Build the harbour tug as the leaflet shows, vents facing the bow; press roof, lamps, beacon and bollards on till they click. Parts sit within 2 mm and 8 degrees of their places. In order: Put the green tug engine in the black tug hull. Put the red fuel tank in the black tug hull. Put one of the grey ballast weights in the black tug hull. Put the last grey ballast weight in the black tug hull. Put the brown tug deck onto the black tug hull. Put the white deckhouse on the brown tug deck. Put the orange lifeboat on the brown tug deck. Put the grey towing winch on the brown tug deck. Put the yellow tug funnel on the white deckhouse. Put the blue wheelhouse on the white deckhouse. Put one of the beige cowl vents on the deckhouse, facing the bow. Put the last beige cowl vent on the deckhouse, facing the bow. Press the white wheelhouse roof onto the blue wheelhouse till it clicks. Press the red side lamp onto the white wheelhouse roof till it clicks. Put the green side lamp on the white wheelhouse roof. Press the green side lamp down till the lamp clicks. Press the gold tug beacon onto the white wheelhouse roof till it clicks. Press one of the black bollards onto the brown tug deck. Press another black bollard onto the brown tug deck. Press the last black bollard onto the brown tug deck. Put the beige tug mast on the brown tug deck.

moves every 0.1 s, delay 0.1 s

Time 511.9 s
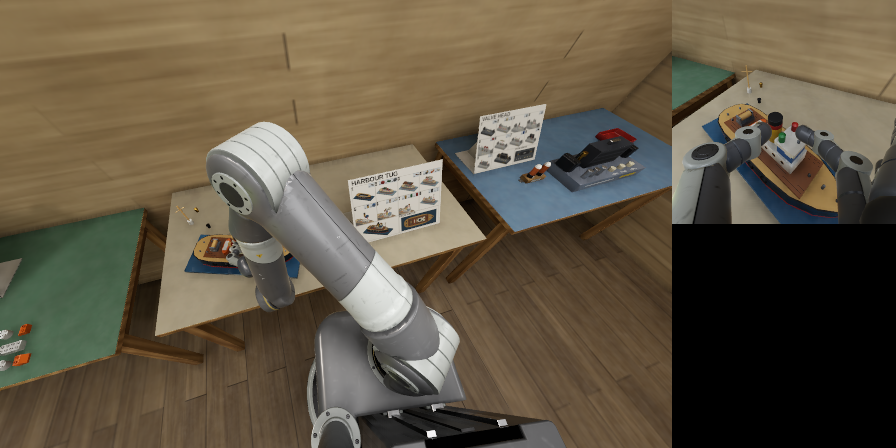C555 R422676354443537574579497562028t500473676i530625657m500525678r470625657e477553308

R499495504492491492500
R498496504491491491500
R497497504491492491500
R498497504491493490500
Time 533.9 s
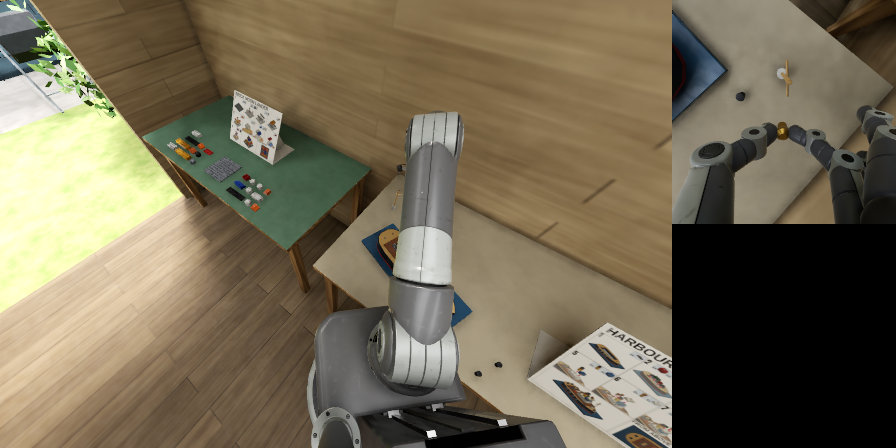C555 R587695429502600508520491598010t500480675i530595676m500515677r470606671e549574352

R500480448499515500500
R500482447498516500500
R501485447498516500500
R500486447498516501500
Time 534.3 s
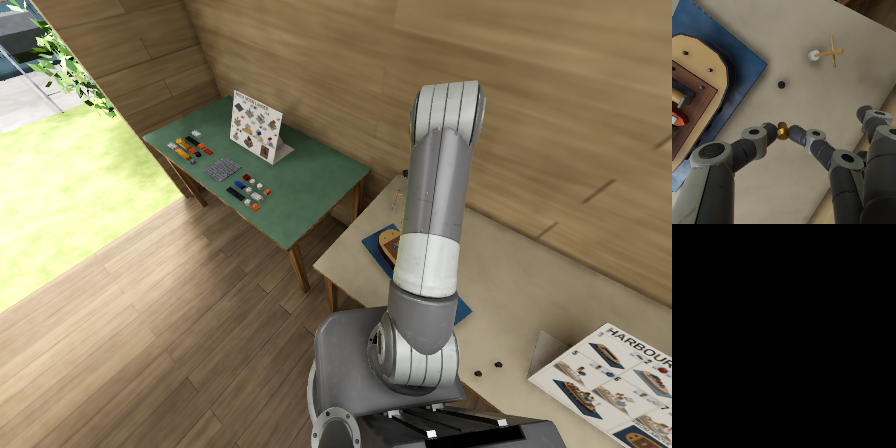C555 R587686406504600508542492591010t500480675i530595676m500515677r470606671e544555340

R500487446498516501500
R500488446499516500500
R500490446499516500500
R500491446499516500500
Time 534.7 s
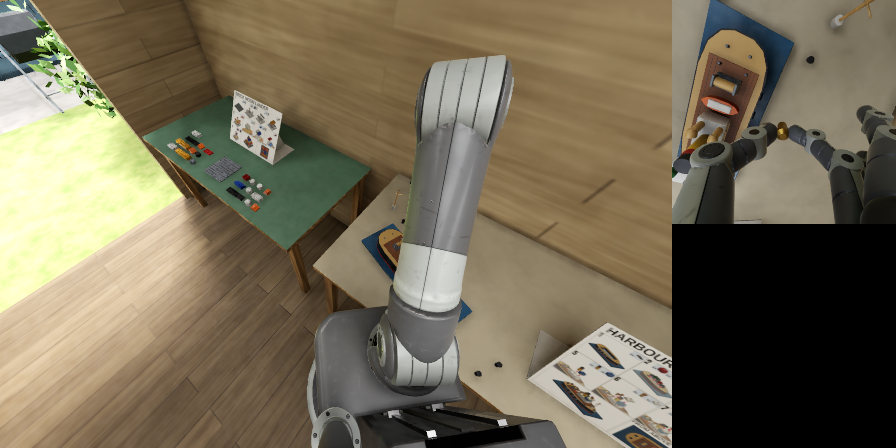C555 R587681382505600507563492578010t500480675i530595676m500515677r470606671e541542326

R501492445498515500500
R501492444498514501500
R501494443499513501500
R501498443499512500500
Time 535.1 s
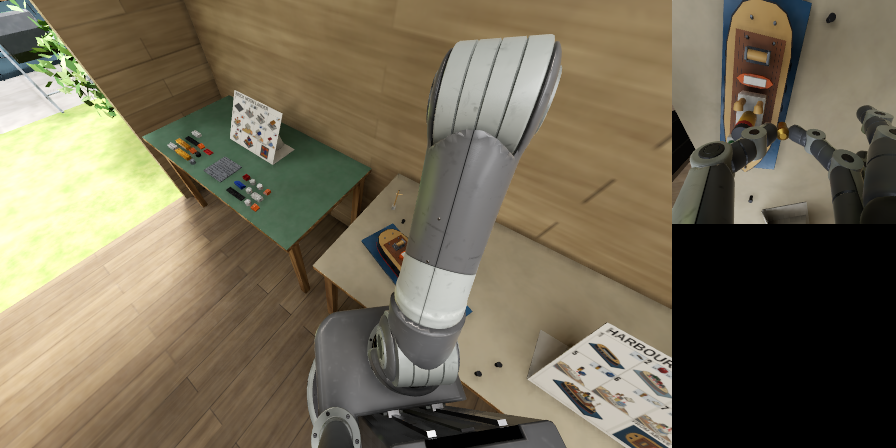C555 R587677358505600505578493562010t500480675i530595676m500515677r470606671e539533312

R501503447499509500500e499490477
R500508454499506500500e502494486
R500514468e506499499
R501517482e508504509
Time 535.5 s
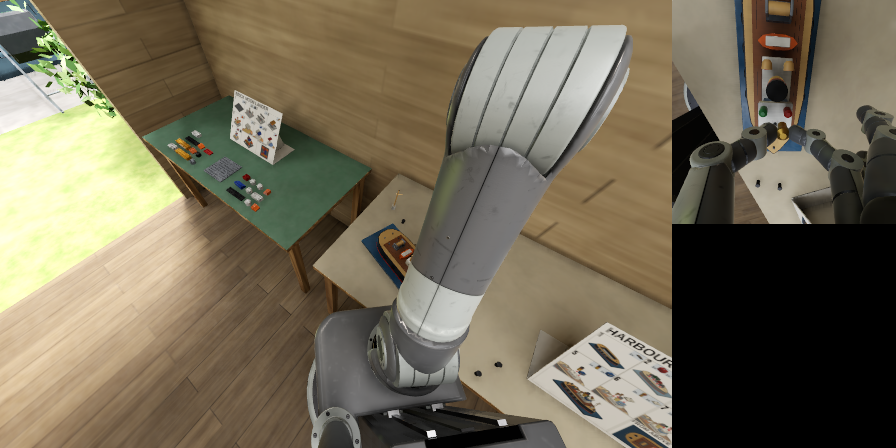C555 R587679336505600505585493552010t500480675i530595676m500515677r470606671e540528301

R501512493e505504509
R500504499499500500500e501502503
Re500500501
R500499500
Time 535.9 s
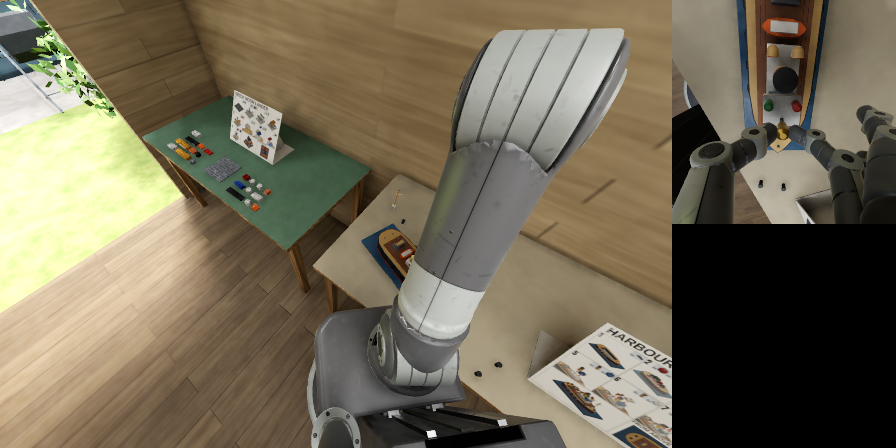C555 R587683333506600504585493552010t500480675i530595676m500515677r470606671e542529303

hold
R500502501
R500504501
R500505501
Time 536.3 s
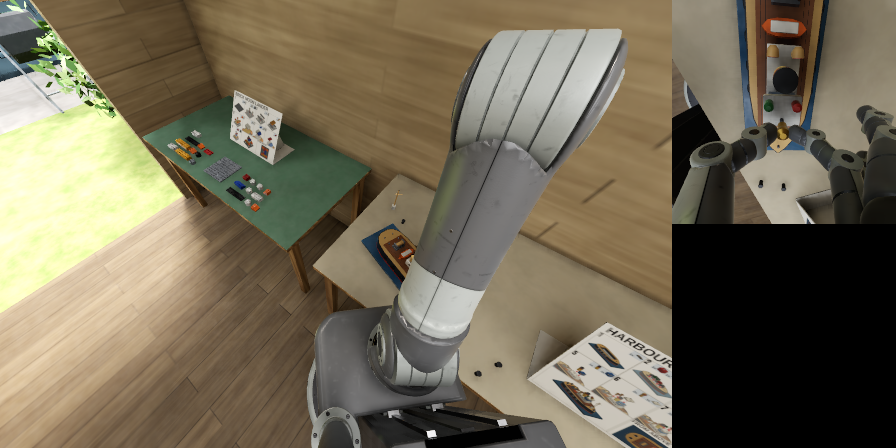C555 R587684333506600503585494552010t500480675i530595676m500515677r470606671e542529304

R500504500
R500504500
R500505500
R500505500
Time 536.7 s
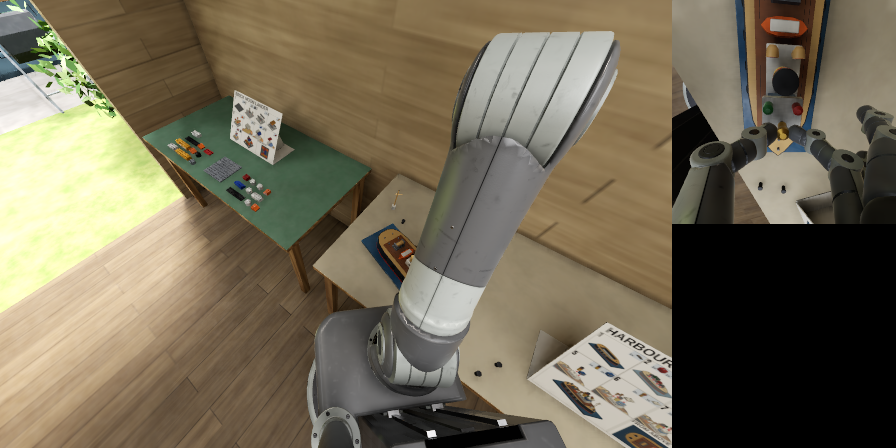C555 R587686333506600503585494552010t500480675i530595676m500515677r470606671e544530306

R501504500
R500502500
hold
hold
hold
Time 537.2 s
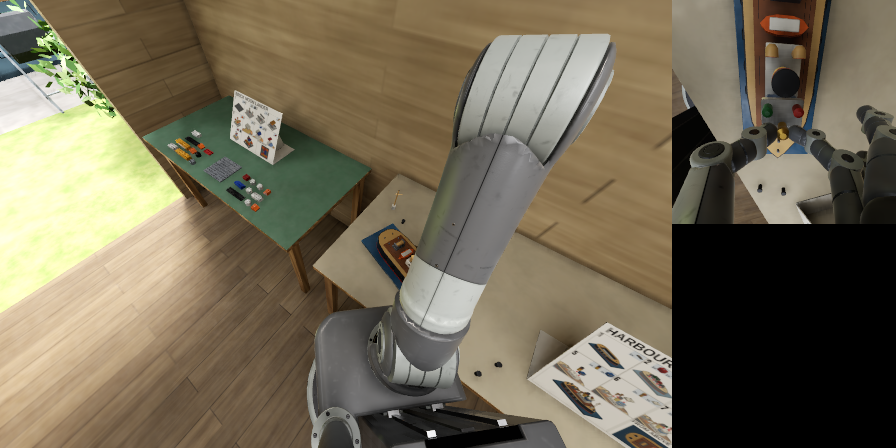C555 R587687333506600503585493552010t500480675i530595676m500515677r470606671e545531307

R500502500
R500504500
R500505500
R500505500
R500505500
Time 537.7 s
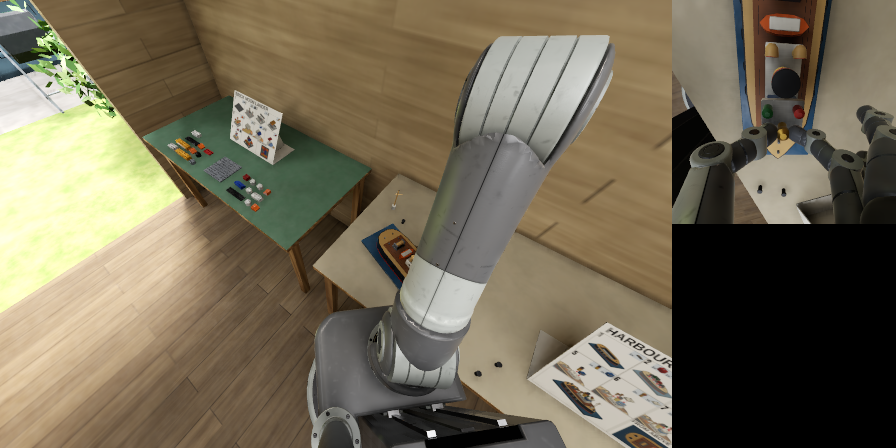C555 R587688333506600503585493552010t500481675i530595676m500515677r470606671e546531308

hold
R500502500
R500500500
R500498500
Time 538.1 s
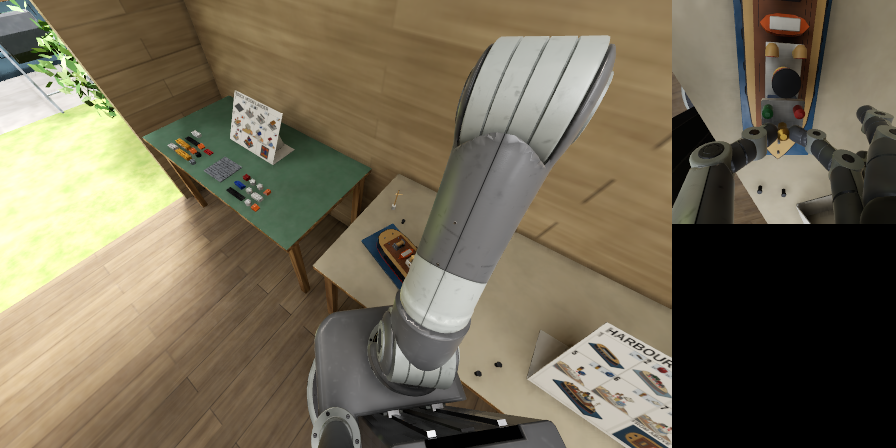C555 R587688333506600504585493552010t500481674i530595676m500515677r470606671e546531308

R500497500
R500497500
R500497500
hold
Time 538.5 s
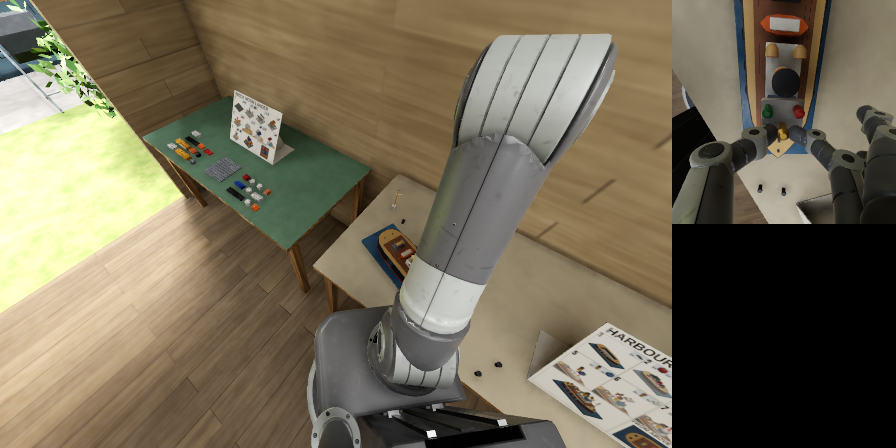C555 R587687333506600503585493552010t500481675i530595676m500515677r470606671e545531307

R500499500
hold
hold
R500502500t500507498m500489496r500501499
R500503500t500499500m500499500r500501500
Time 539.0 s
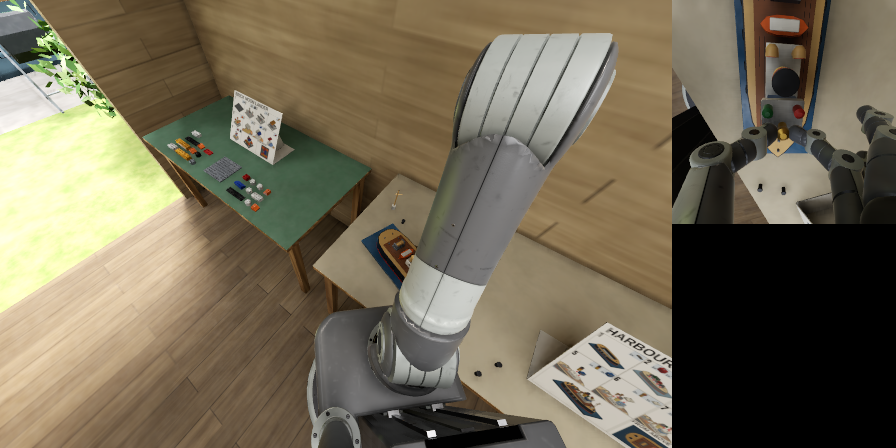C555 R587687333506600503585493552011t500481675i530595676m500515677r470606671e544530307

R500502500t500499500m500501500
Rt500497500m500503500r500502499
Rt500497500m500503500
R500500500t500492500i500509496m500509500r500505497
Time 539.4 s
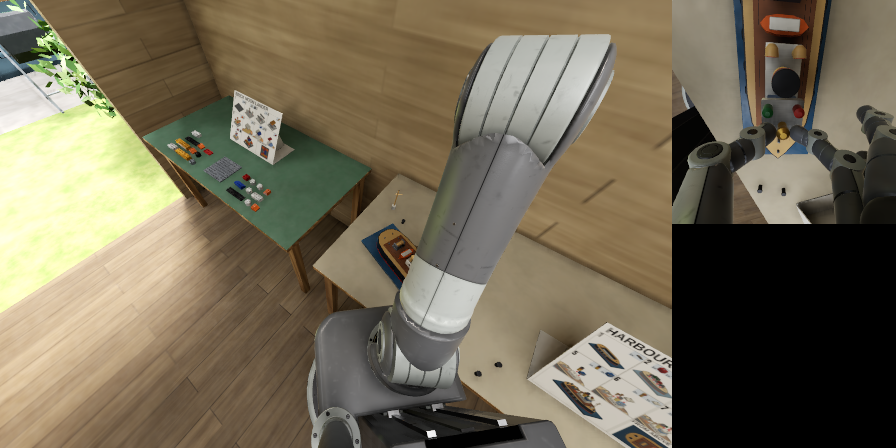C555 R587688333506600503585493552016t500478675i530595676m500518678r470607671e545531307

R500499500t500494500i500517491r500511492
R500496500i500523486m500507500r500513490
R500492500i500519487
R500488501i500511492r500509493
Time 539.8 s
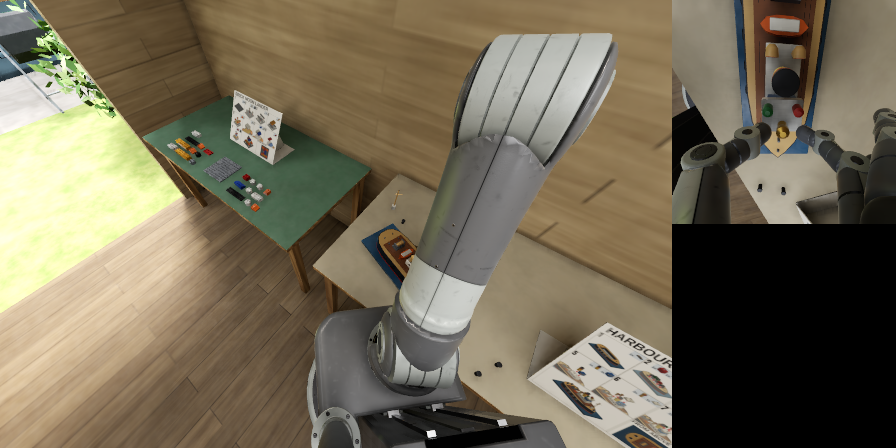C555 R587687333506600503585493552030t500472675i530614666m500526678r470616664e545530307

R500479505i500507494r500508493
R499473513t500499501i500505496r500505496
R496480531500497500500r500503497
R495493548499495500500
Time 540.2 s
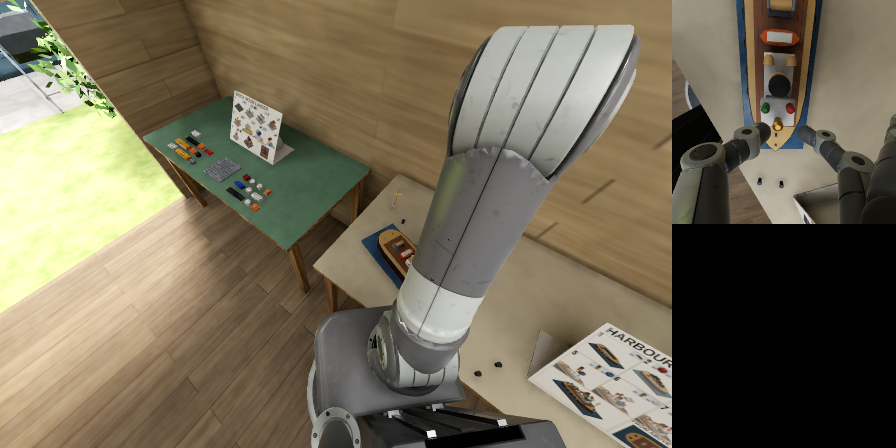C555 R587677338506600504585493552032t500471676i530624658m500527678r470624658e540527300

R495505557499493500500i500502498r500502498
R494512559500492500500r500504496
R494515556501491500500
R495517556501490500500
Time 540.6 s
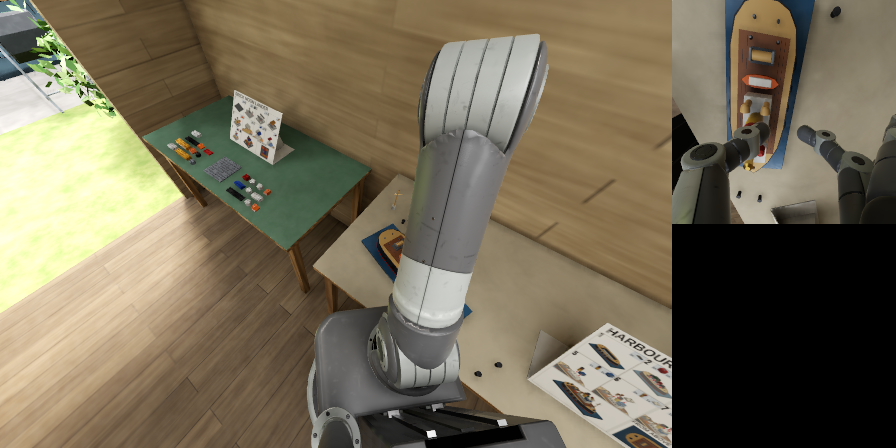C555 R584680362505600503579494561032t500471676i530623659m500527678r470622659e537533313

R495520556501490500500
R495522555501490500500
R495525553501490500500
R495528552502491500500
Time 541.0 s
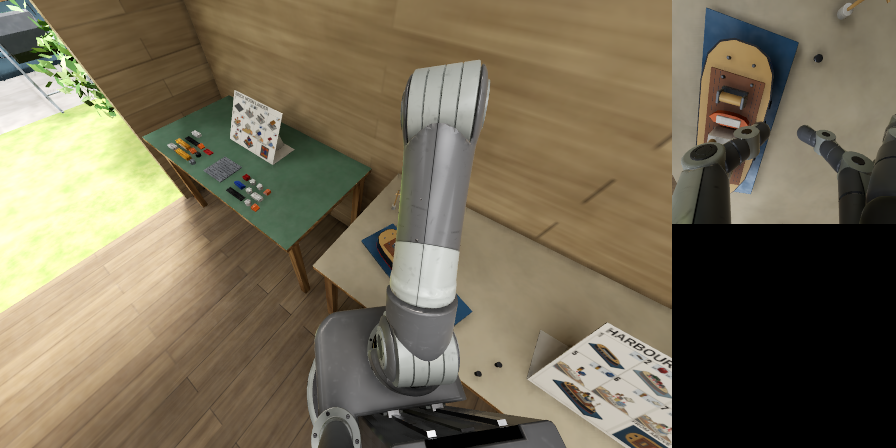C555 R582689386505600503568494573032t500471676i530623659m500527678r470622659e537545330

R496532550502491500500
R497536546502492500500e504540532
R496540536501494500500
R497541526501495500500
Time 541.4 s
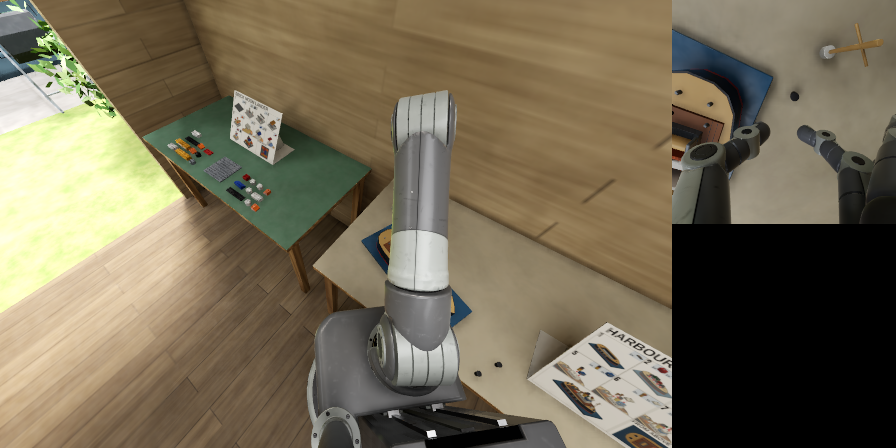C555 R580704407504600504559494581032t500471676i530623659m500527678r470622659e538562345

R499534515
R501525506
R501513502
hold
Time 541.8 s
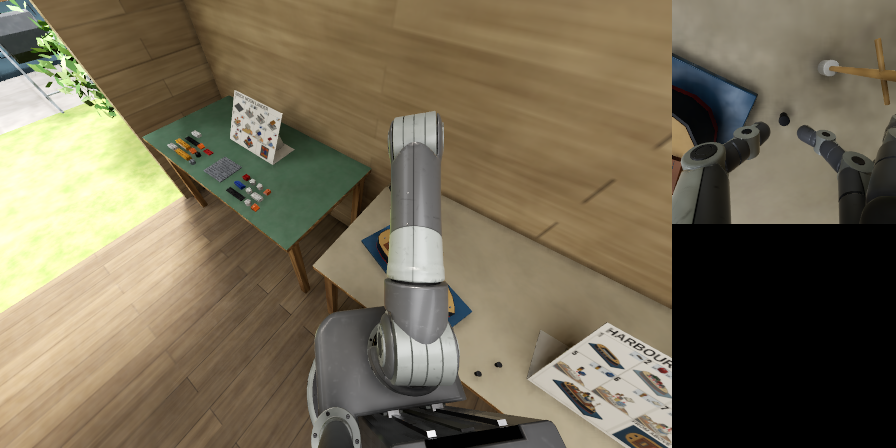C555 R579717413504600504556495583032t500471676i530623659m500527678r470622659e540575353

R501500500
R501500499501500500500
hold
hold
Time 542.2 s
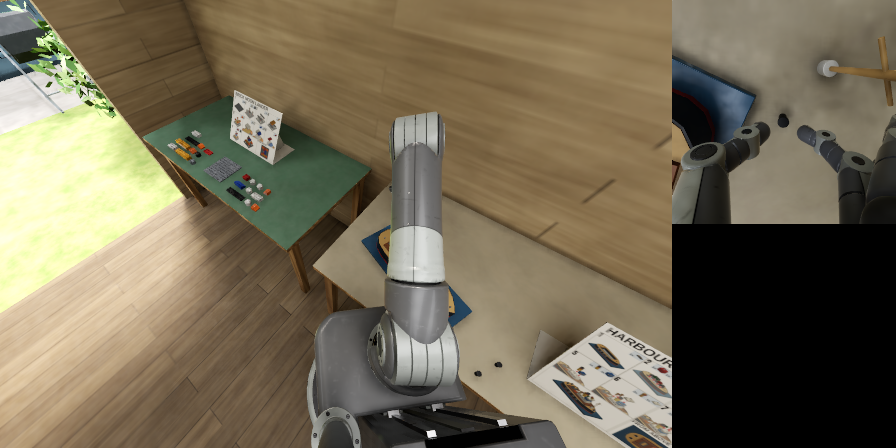C555 R579718413504600505556493583032t500471676i530623659m500527678r470622659e541576354

R500505500
R500509501
R500511501
R501510501
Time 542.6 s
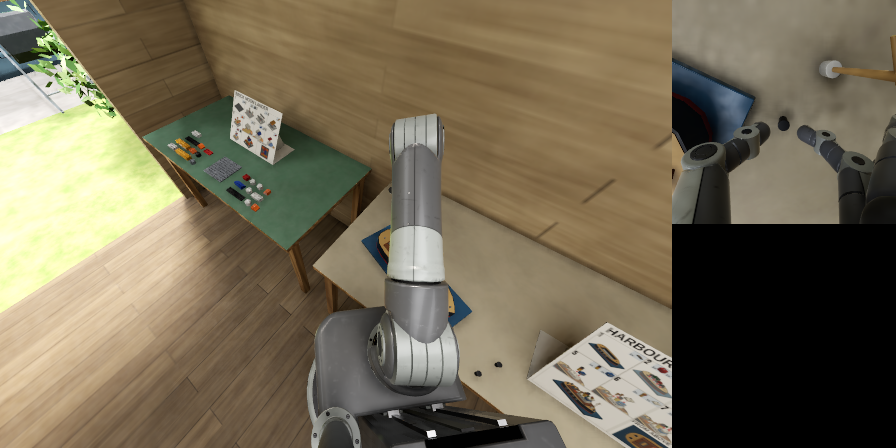C555 R579720413504600505556493583032t500471676i530623659m500527678r470622659e541577354

R501509500
R500508499
R499506500
R499503500
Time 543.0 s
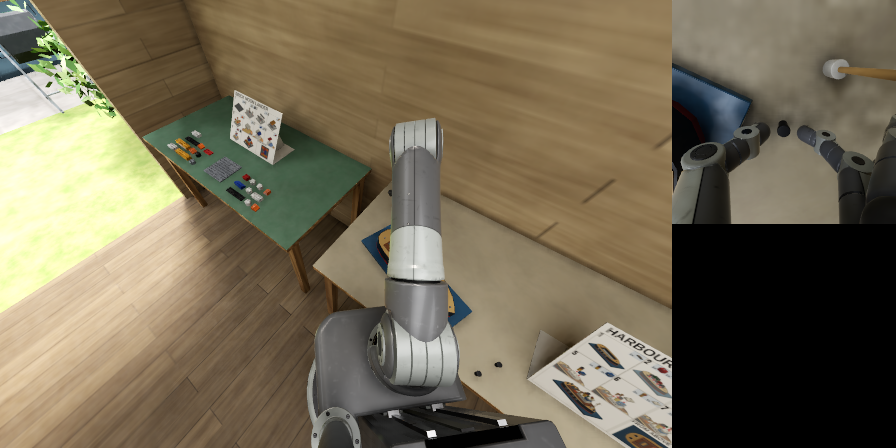C555 R580724413504600505556493583032t500471676i530623659m500527678r470622659e542580355

R500501500
hold
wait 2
Rt500506500i500502498m500495500r500503497
hold
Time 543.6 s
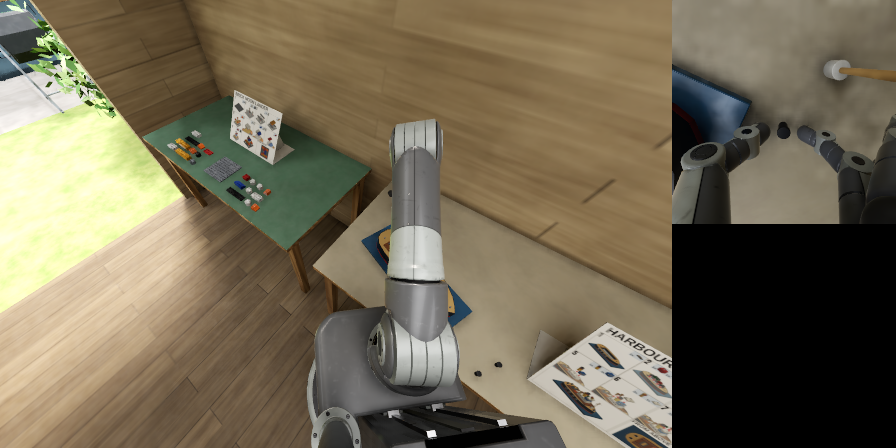C555 R580725414504600506556493583032t500471676i530623659m500527678r470622659e542581356

Rt500506500m500495500
Rt500506500m500495500
Rt500506500m500495500
Rt500506500m500495500
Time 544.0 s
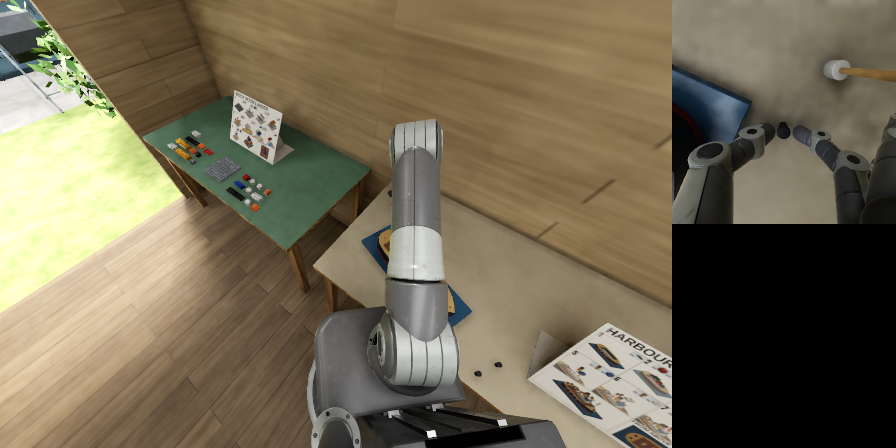C555 R580725414504600506556493583019t500478676i530622659m500520678r470621660e542581356

Rt500506500m500495500
Rt500501499m500499499
R500497500t500506497i500501499m500491496r500502498
R500494500t500511495i500497502m500482492r500498502
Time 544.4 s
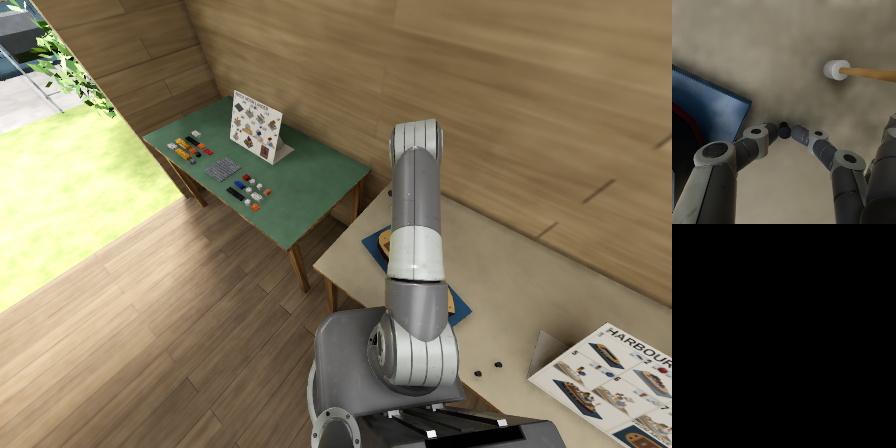C555 R580725414504600506556493583014t500481676i530622659m500519678r470621660e542580356

R500490500t500514494i500493506m500478491r500494505
R500487500i500492506r500492506
R500485500i500494504r500492506
R500485500i500495503r500494505
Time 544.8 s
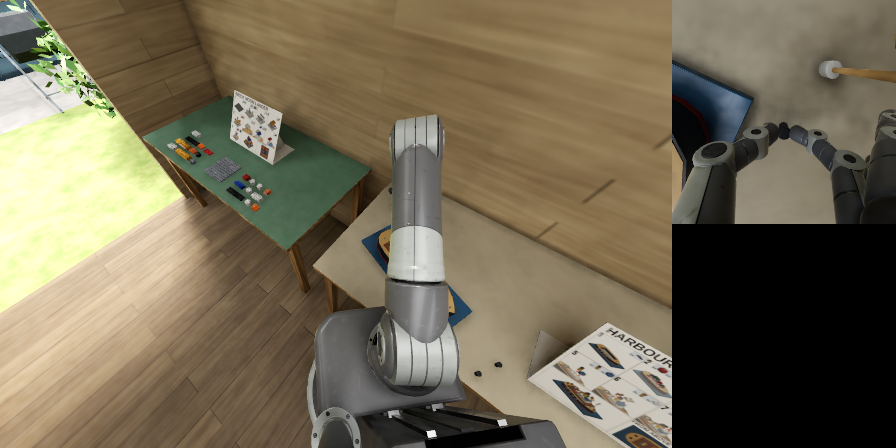C555 R579720414504600506556493583011t500482675i530613667m500516677r470614666e542578355

R500486500i500493504r500494504
R500489499i500492505r500496503
R500494500i500492505r500498501
Ri500493504
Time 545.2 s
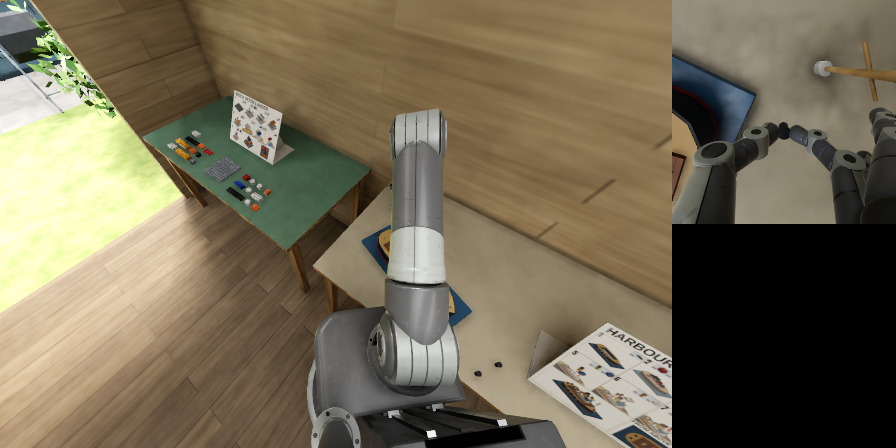C555 R580714414504600506556493583011t500482675i530605672m500516677r470606672e541573353

hold
hold
R499493498500501500500i500498501
R497486495500503500500
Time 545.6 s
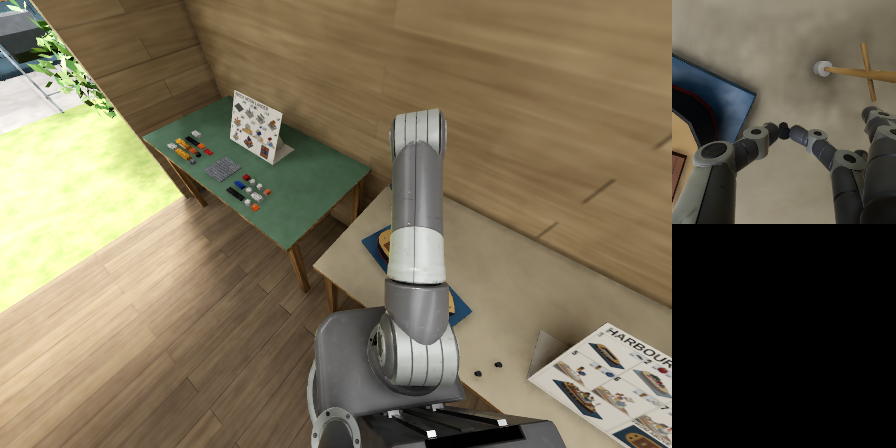C555 R579714413504600506556493582011t500482675i530600674m500516677r470603673e541573352

R491482487500506500500
R484481479500510500500
R479483470500516500500
R474486464499520500500
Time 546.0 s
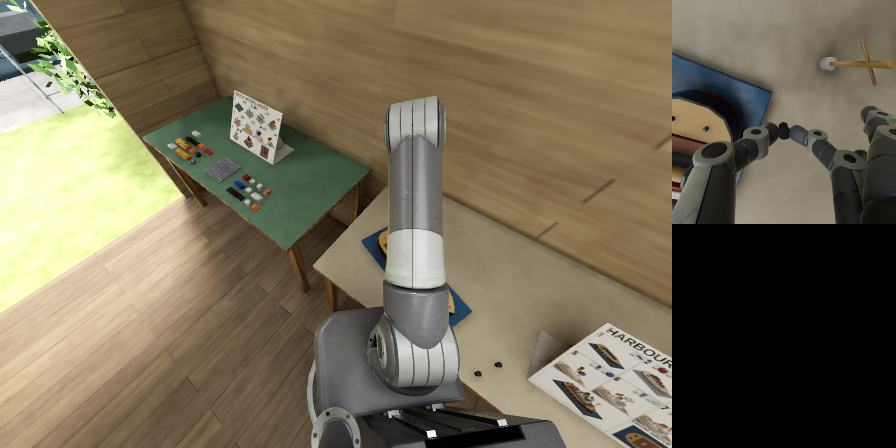C555 R574706407504600506566493575011t500482675i530599675m500516677r470603673e536566348

R473490462499520500500
R474494465499517500500
R480500472499511500500
R486504480499505500500
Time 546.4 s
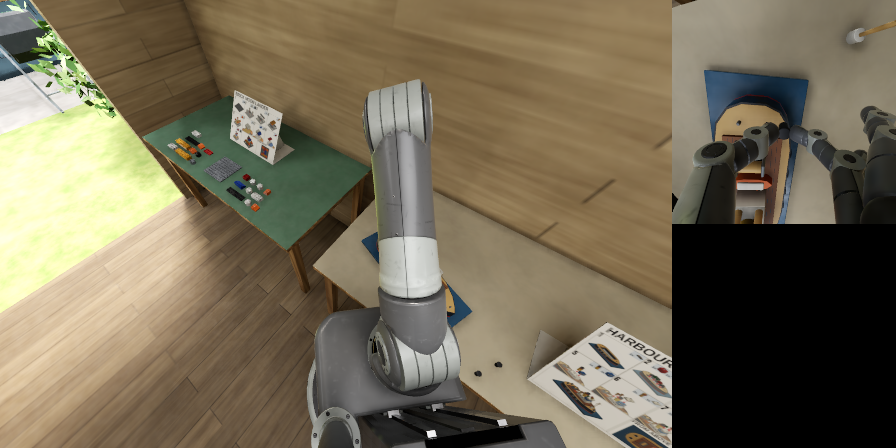C555 R563702391506600504584493554011t500482675i530599675m500516677r470603673e525556340

R493504490
hold
hold
R500500500
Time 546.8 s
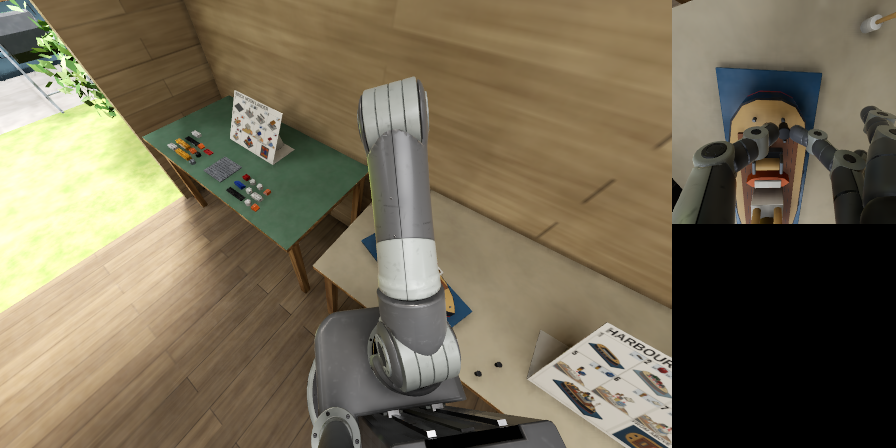C555 R561704387506600503585493552011t500482675i530599675m500516677r470603673e523554338

hold
R500502500
R500504501
R500505501
R500506501
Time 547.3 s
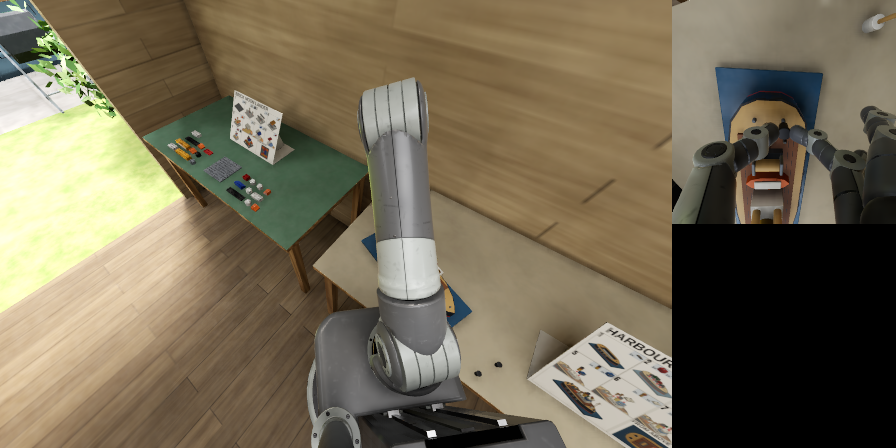C555 R561705387506600503585493552011t500482675i530599675m500516677r470603673e523555339

R500506500
R500505500
R500504500
R500504500
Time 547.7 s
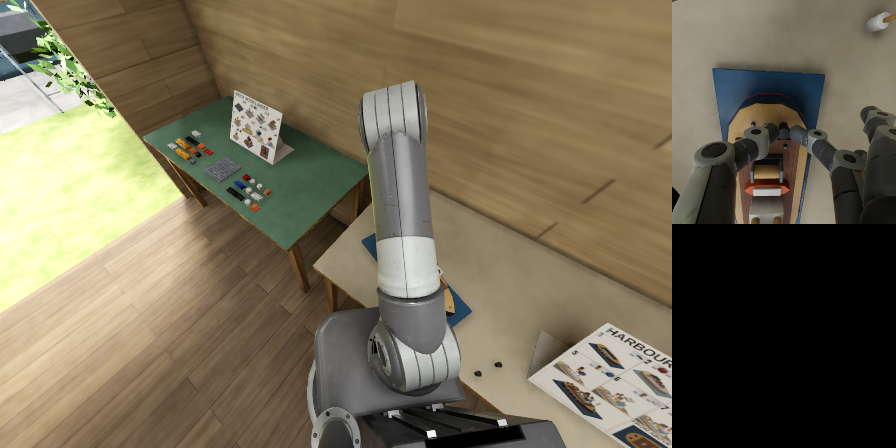C555 R560707387506600503585493552011t500482675i530599675m500516677r470603673e523556340

R500505500
R500505500
R500505500
R500506499
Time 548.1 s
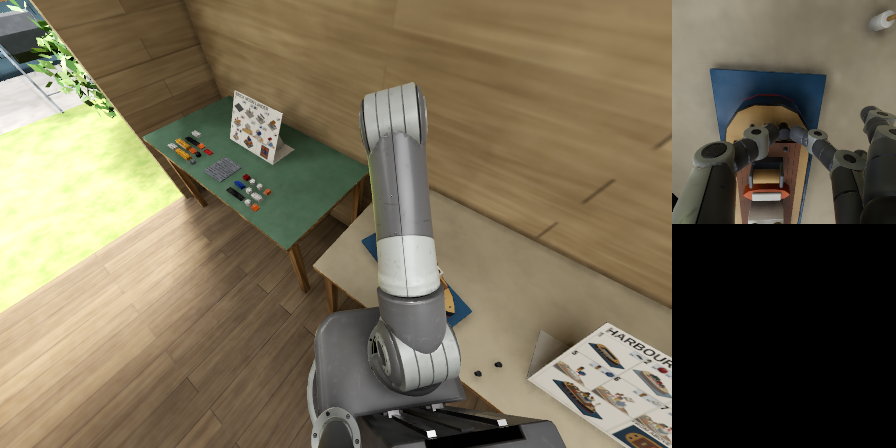C555 R561709387506600503585493552010t500482675i530599675m500516677r470603673e524557341

R500506500
hold
R500504500
R500502500
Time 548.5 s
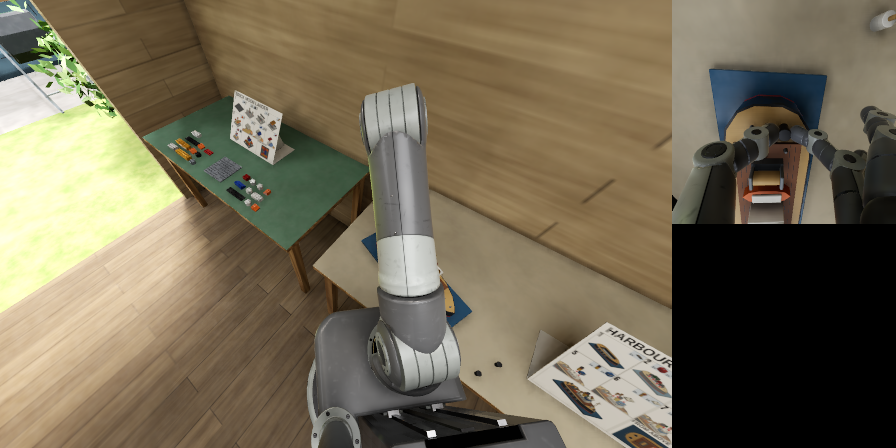C555 R560709387506600503585493552010t500483675i530599675m500517677r470603673e524558342

R500501500
R500501500
R500501500
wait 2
Rt500509497i500498500m500484494
Rt500507498m500488496
R500500500t500505499i500498501m500490497
R500499500t500504499i500498501m500492498
R500498500t500504499i500499500m500493498
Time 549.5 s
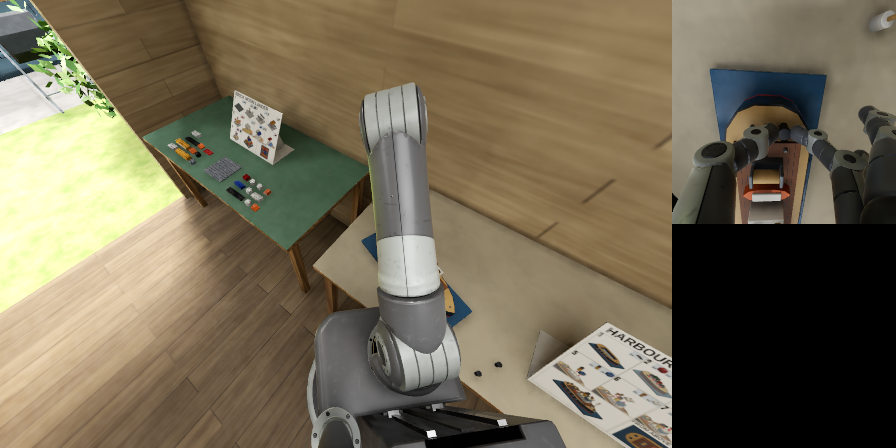C555 R560709387506600503585493552012t500482676i530597676m500517678r470603673e524557341

R500497500t500504499i500503499m500494498r500507495
Rt500503499i500506497m500495498r500509494
Ri500508496r500510493
Ri500507496r500510493
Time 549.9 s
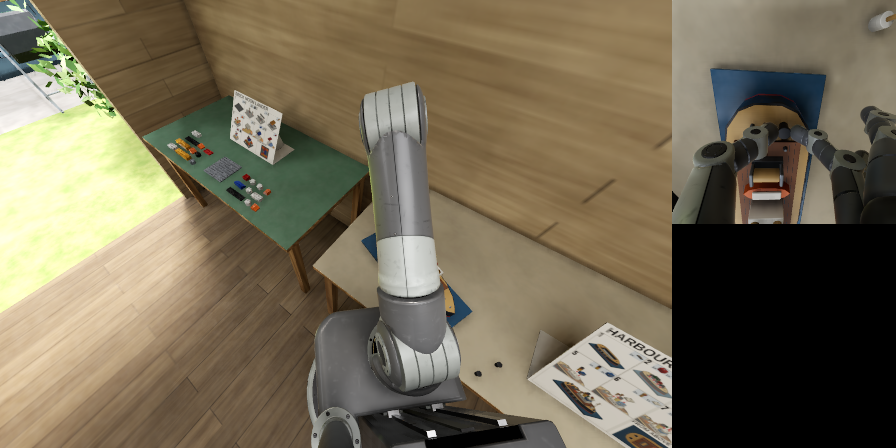C555 R560708387506600503585493552013t500481676i530599674m500518678r470606672e524557341

Rt500503499i500507496m500496498r500508494
Rt500502499i500504498m500497499r500505496
Rt500501500i500499501m500499500r500501500
R500499500500501500500t500499500i500496502m500501500r500498501
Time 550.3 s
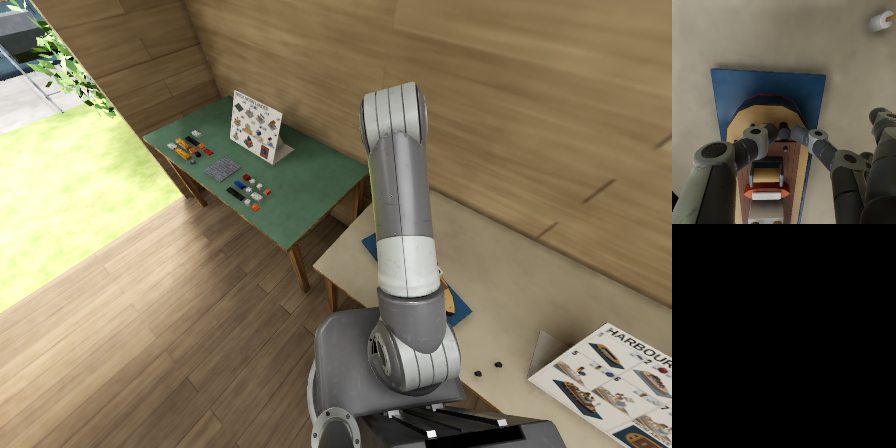C555 R560708387506600503585493552013t500481676i530607670m500518678r470609669e524557341

Rt500498500m500502500
Rt500496500m500503500r500499501
Rt500495500m500504500
R500499499i500511494r500508494
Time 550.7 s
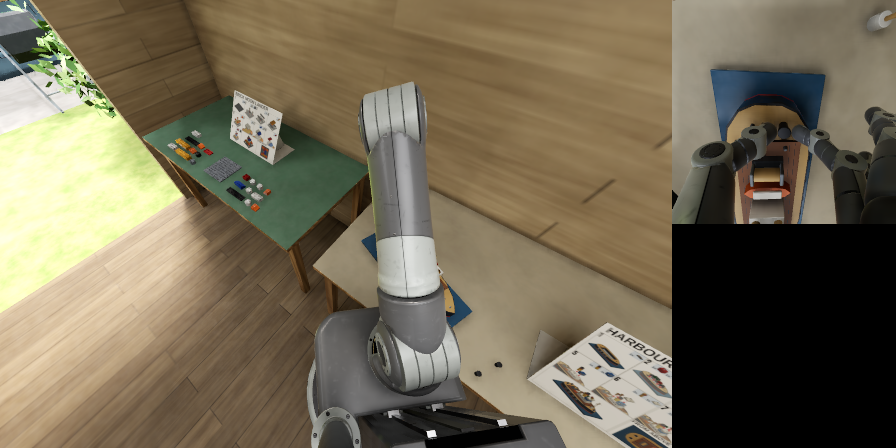C555 R560708387506600503586493551018t500478676i530602673m500520679r470608670e523557341

R500497499i500516490r500510492
R500493500i500516489
R500488500t500499499i500512491r500511491
R500484500i500508493
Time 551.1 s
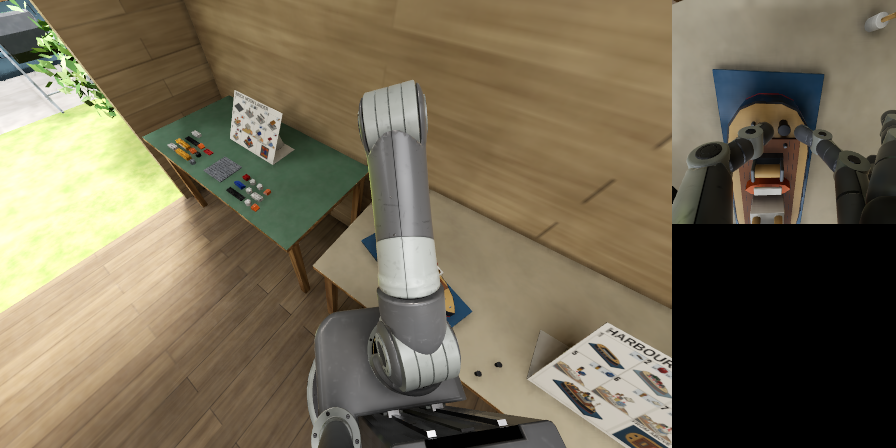C555 R560706387506600503586493551024t500475676i530618663m500523679r470617663e523556340

R500483500r500506495
R500483500
R501484499i500502498
R500487499
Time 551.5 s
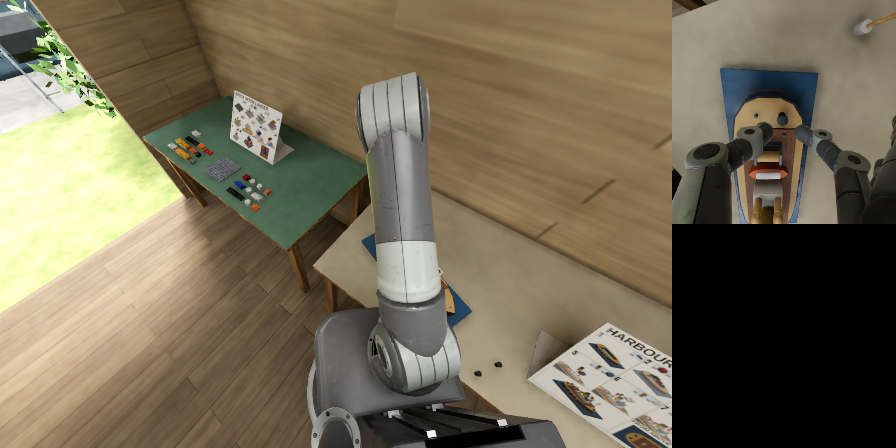C555 R561698387506600503586493551025t500475676i530623658m500523679r470624658e522552336

R500493500
R500498501
hold
hold
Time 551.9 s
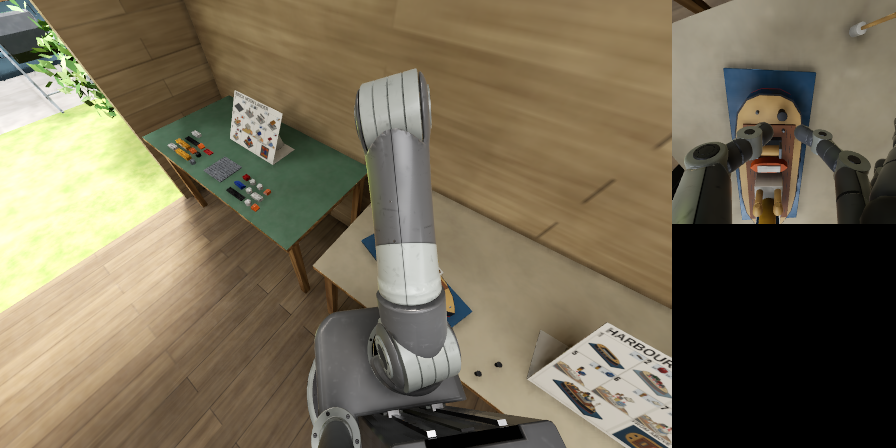C555 R560696387506600503586493551025t500475676i530625657m500523679r470624657e521550334

R500500499 B501500499
B510500496
B524500491
B538499485
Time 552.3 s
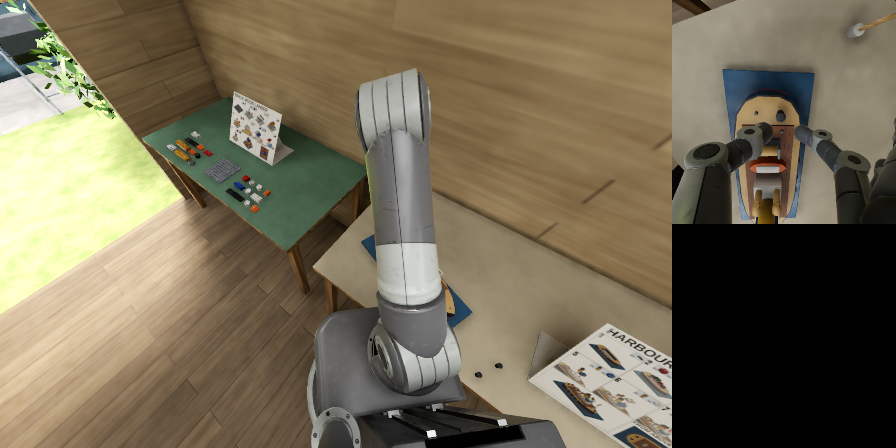C555 R560695388506600504586493551025t500475676i530625657m500523679r470624657e521550334

B547499480
B549499481
B542499484
B530499489
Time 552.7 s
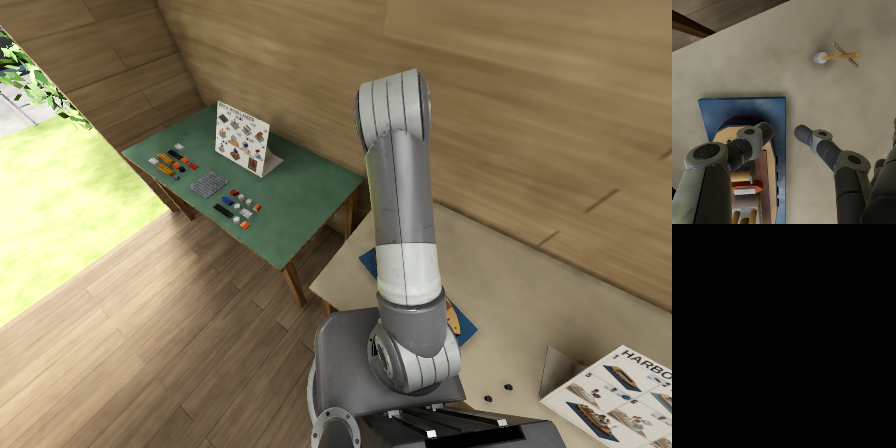C555 R560696387506600503586494551025t500475676i530625657m500523679r470624657e521550331

B514500495
B501500494
B493500485
B488500473
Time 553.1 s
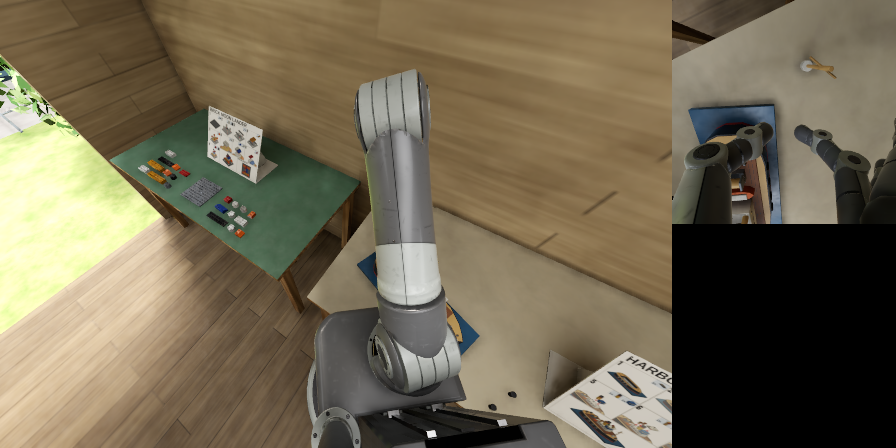C555 R561696387506600503586494551025t500475676i530625657m500523679r470624657e521550334

R502500500 B484500461
B481501450
B477501440
R501500500 B474501434
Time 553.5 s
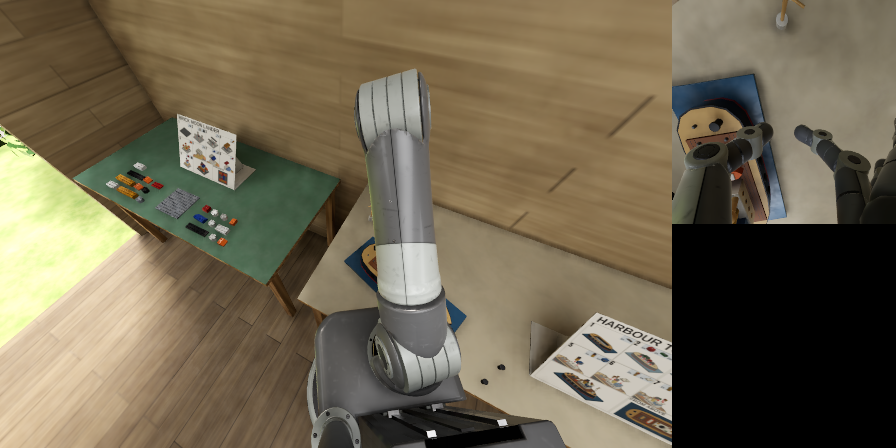C555 R561695387506600503586493551025t500475676i530625657m500523679r470624657e519550335

B472502429
B471502425
B471502425
B471502426
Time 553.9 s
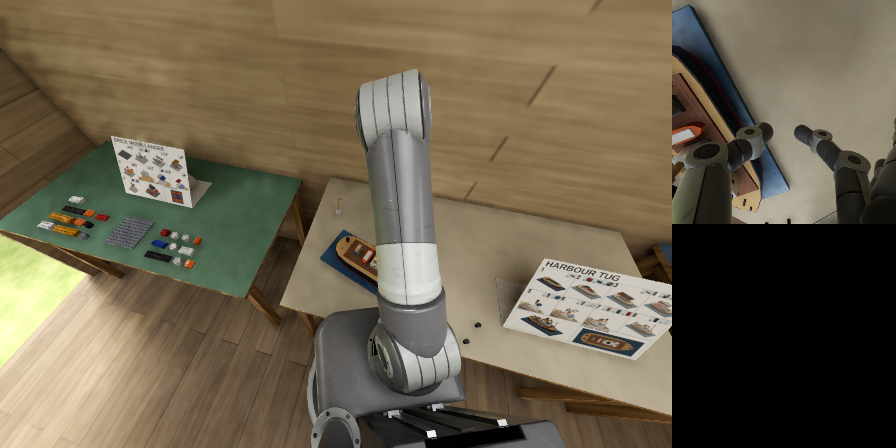C555 R561696387506600503586494551025t500475676i530625657m500523679r470624657e519550335

B472502428
B474502434
B477501442
B481501451
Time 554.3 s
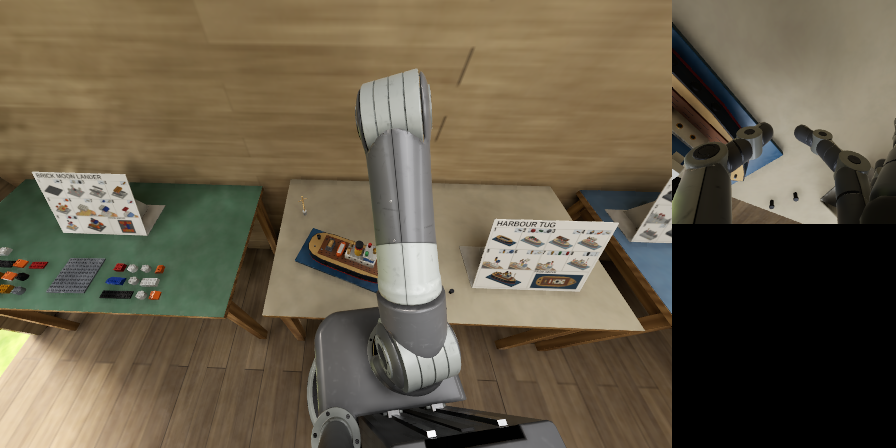C555 R561696387506600503586494551025t500475676i530625657m500523679r470624657e519550335

B485501460
B489501471
R499500500 B494500484
R498500500
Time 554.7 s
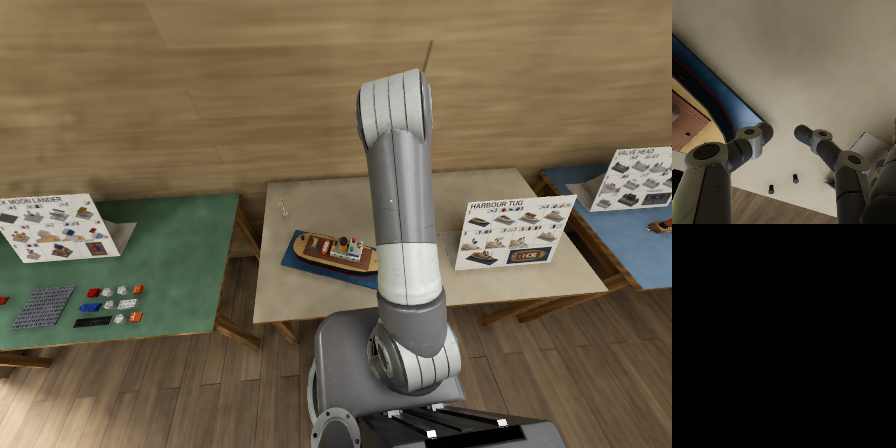C555 R561696387505600503586494551025t500475676i530625657m500523679r470624657e521550334

R498500501
hold
hold
hold
